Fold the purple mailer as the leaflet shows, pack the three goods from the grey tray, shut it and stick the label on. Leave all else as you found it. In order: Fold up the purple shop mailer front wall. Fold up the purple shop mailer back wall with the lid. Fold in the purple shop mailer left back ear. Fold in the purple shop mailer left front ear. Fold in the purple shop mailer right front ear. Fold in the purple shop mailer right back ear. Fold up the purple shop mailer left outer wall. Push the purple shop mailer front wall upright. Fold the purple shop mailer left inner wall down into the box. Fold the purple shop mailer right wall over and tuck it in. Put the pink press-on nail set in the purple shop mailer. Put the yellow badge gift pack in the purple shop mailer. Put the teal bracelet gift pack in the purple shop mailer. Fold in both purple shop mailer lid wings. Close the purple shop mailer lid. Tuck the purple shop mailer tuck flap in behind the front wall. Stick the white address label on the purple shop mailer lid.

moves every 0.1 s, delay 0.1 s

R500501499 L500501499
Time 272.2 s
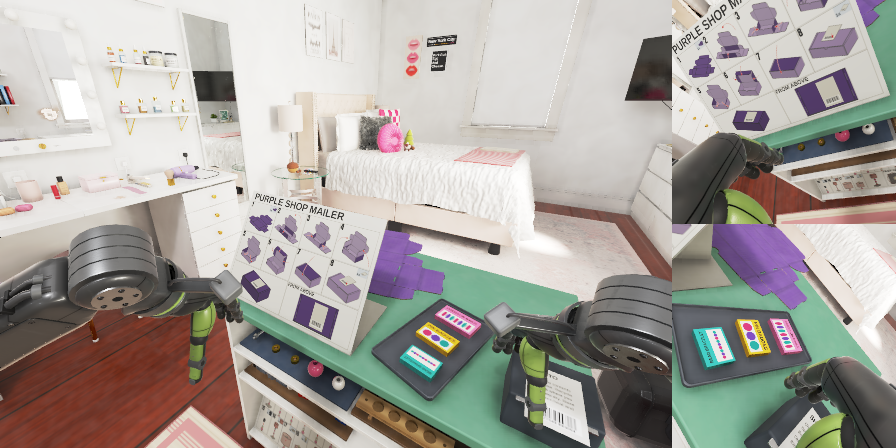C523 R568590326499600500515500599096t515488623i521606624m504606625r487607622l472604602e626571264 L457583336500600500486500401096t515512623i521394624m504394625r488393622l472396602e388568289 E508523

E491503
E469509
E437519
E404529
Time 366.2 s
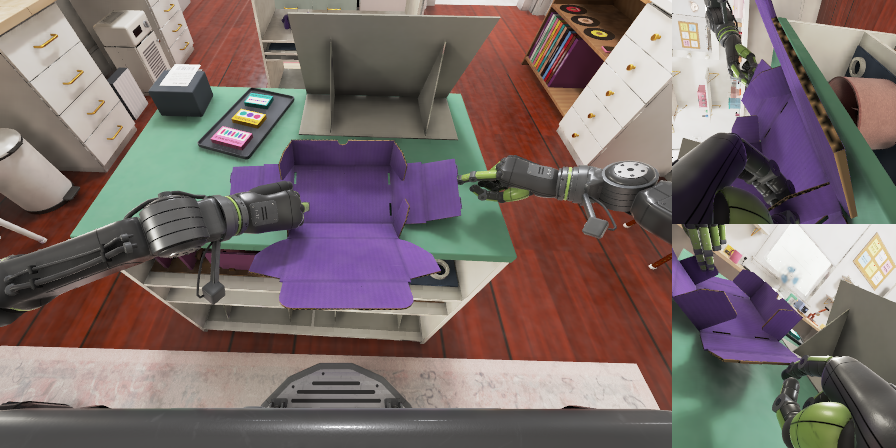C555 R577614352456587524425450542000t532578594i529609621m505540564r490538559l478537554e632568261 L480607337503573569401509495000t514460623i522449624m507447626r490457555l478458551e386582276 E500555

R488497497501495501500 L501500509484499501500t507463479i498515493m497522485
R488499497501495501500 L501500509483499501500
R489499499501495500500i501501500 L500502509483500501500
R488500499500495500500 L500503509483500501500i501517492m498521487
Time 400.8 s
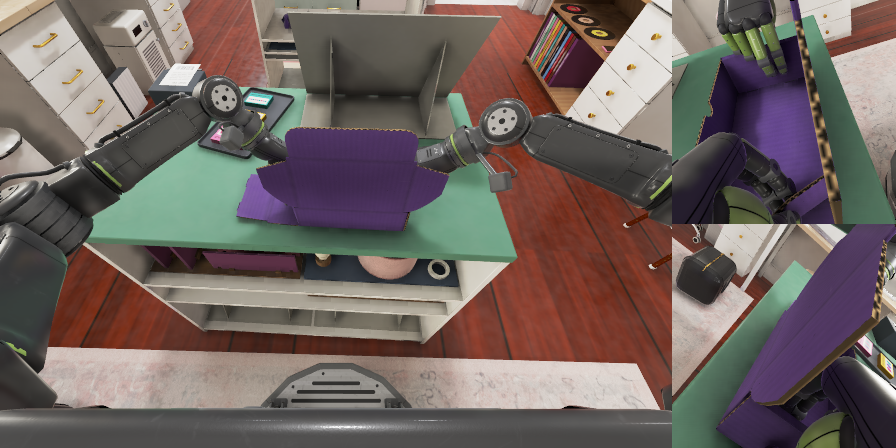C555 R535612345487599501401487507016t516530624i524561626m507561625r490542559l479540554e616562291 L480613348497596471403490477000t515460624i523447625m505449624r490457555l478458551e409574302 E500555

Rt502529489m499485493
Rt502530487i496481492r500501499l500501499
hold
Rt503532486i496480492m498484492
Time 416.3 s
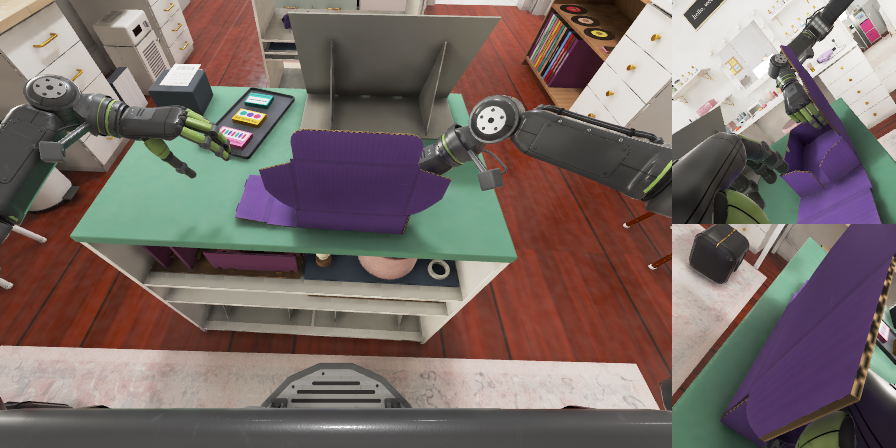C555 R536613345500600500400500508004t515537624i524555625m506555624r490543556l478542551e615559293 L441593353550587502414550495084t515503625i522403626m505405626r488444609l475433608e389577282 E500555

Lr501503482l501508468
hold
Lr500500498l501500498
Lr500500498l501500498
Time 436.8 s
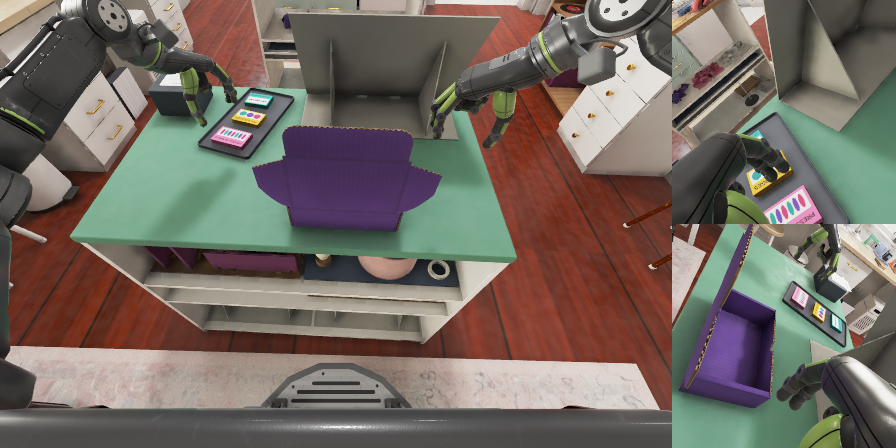C555 R557577353500600500408500540066t515506624i524588626m506587625r490540566l478539560e622544285 L439589390516598493457500410077t515499624i524407625m506407625r490460566l479461559e402559302 E500555

L499501498 B500500499
L498501498 B500500498
L497501498500499500500 B500501497
L496501497 B500501496
L495500497500499500500e496495497 B500501495
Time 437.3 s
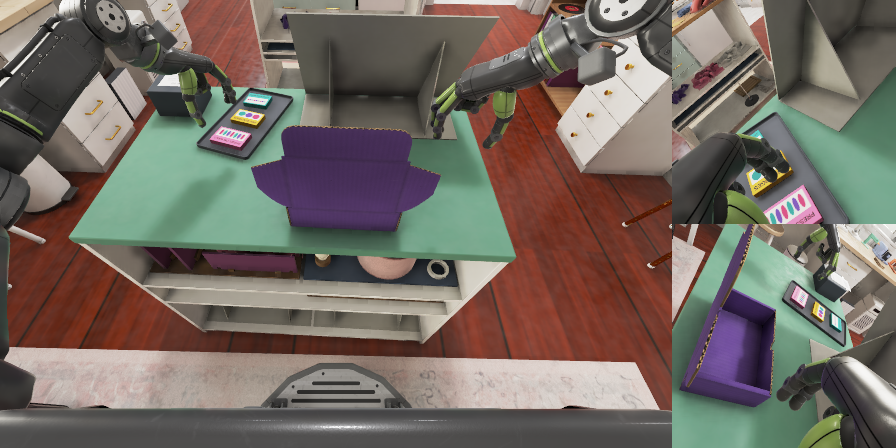C555 R557577353500600500408500540066t515506624i524588626m506587625r490540566l478539560e622544285 L438589390516598493458500409077t515499624i524407625m506407625r490460566l479461559e401559301 E500555

L495500497500499500500 B499501494
L494500496500499500500 B499501493
L492500495500498500500 B500501493
L491500495 B500501492
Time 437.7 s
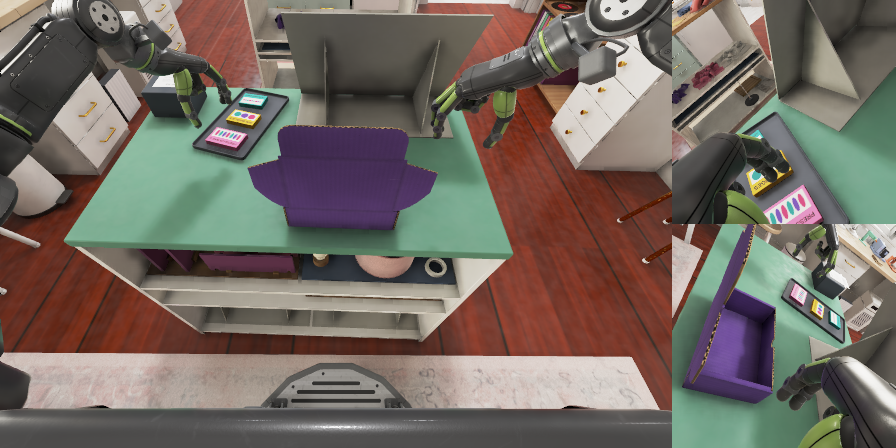C555 R557577353500600500408500540066t515506624i524588626m506587625r490540566l478539560e622544285 L435589389516598493459500409077t515499624i524407625m506407625r490460566l479461559e399558300 E500555

L491501495500498500500 B499502490
L490501494500498500500 B499502489
L489500494500498500500 B500502489
L488501494500497500500 B500502488
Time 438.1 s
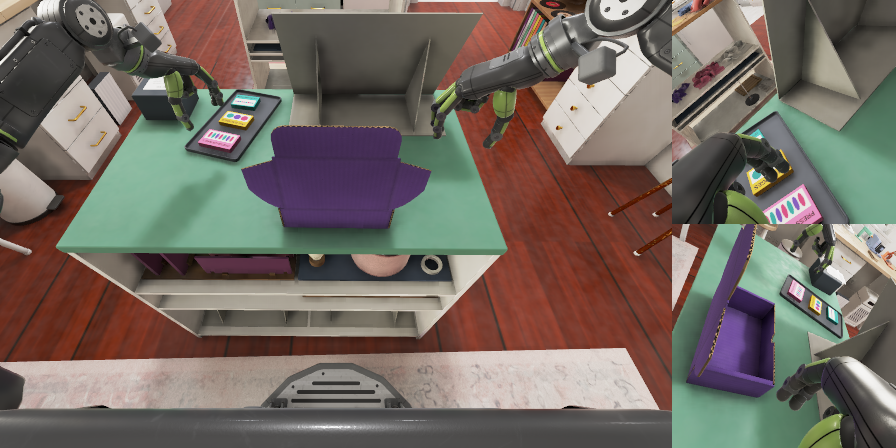C555 R557577353500600500408500540066t515506624i524588626m506587625r490540566l478539560e622544285 L431589387516598493462500408077t515499624i524407625m506407625r490460566l479461559e396558297 E500555

L488501493500497500500 B499503486
L487501492500497500500 B499503486
L486500491500497500500 B499502485
L486500492500497500500 B499502484
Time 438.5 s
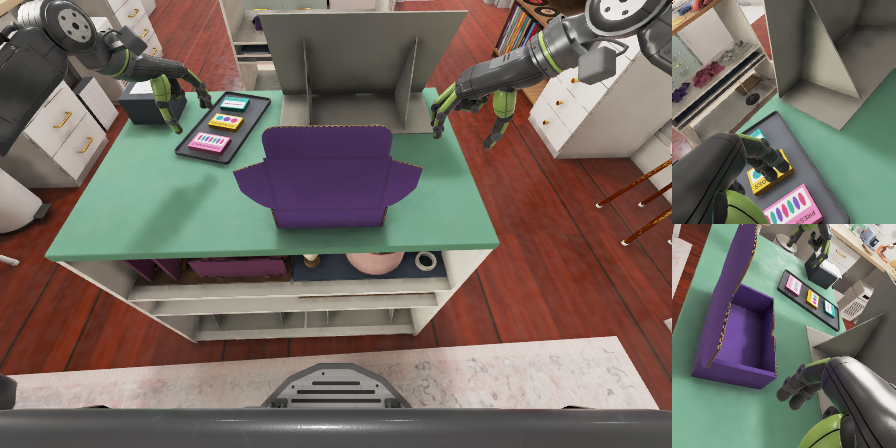C555 R557577353500600500408500540066t515506624i524588626m506587625r490540566l478539560e622544285 L426589384517598494466500406077t515499624i524407625m506407625r490460566l479461559e392558293 E500555

L487500492500497500500 B499503483
L485501490500497500500 B499503483
L483501489500497500500 B499503483
L483500489500496500500 B499504482
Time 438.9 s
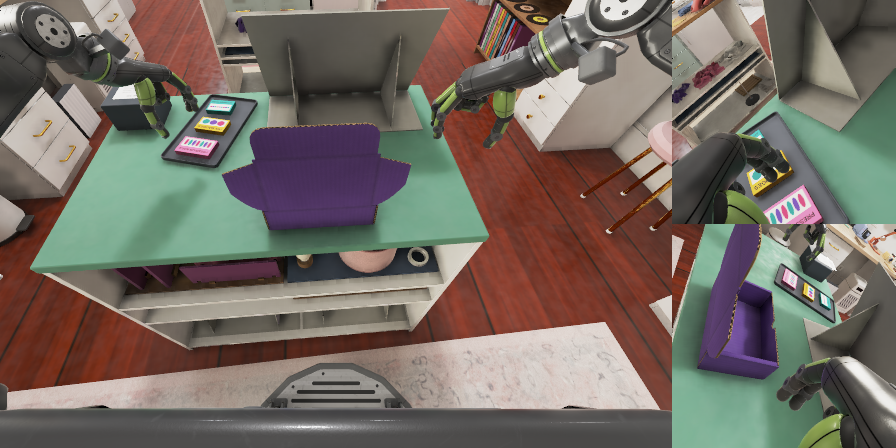C555 R557577353500600500408500540066t515506624i524588626m506587625r490540566l478539560e622544285 L420589381517598495470500404077t515499624i524407625m506407625r490460566l479461559e388559289 E500555

L484500489500496500500 B499504480
L483501488500496500500 B499503480
L483501487500496500500 B499503480
L482500487500496500500 B499504479
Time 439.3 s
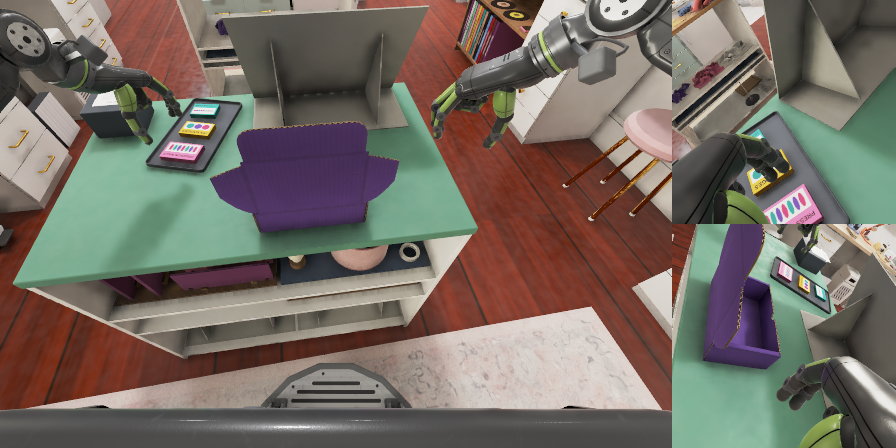C555 R557577353500600500408500540066t515506624i524588626m506587625r490540566l478539560e622544285 L413589376517598496476500403077t515499624i524407625m506407625r490460566l479461559e384559283 E500555

L482500486500496500500 B499504478
L481501485500496500500 B499504478
L482501485500495500500 B499504477
L482500485500495500500 B499504477
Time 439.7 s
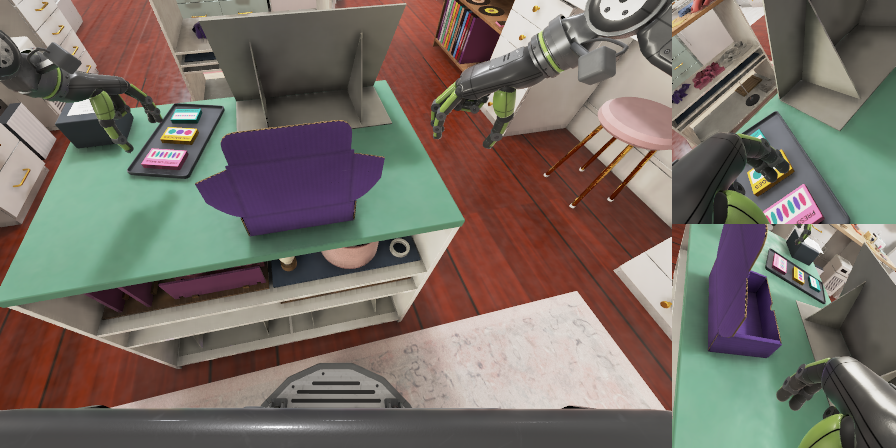C555 R557577353500600500408500540066t515506624i524588626m506587625r490540566l478539560e622544285 L404589371517598497482500402077t515499624i524407625m506407625r490460566l479461559e379558276 E500555

L482500484500495500500 B498504477
L482500483500496500500e491491482 B498504476
L482500482500496500500e492493482 B499504476
L482500482500495500500e492494480 B499504476
